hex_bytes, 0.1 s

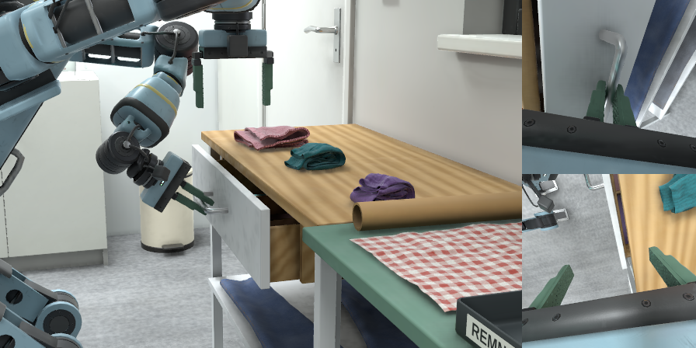R -49 160 1284, 0 100 0, 96 0 27, 110. L -117 398 1451, 79 57 21, -55 82 -15, 12. Base. Camera 1085, 0 22 97, 100 0 0

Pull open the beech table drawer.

80080080080080080000C800800800800800800FFF800800800
